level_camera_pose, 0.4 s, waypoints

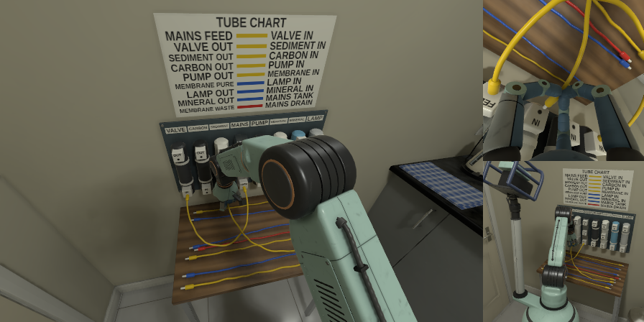R -64 591 509, -3 98 19, -96 3 -29, 0, tips 0 -12 131, 3 3 132, -7 5 132. Base. Head -8 36. Camera 1547, 0 59 81, 100 0 0
R484648377497598519404503471000t500500500i500500500m500500500 B500500500 E500500

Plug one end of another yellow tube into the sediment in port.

R484647380497598519404503471033t500525475i468480452m529483459 B501500500
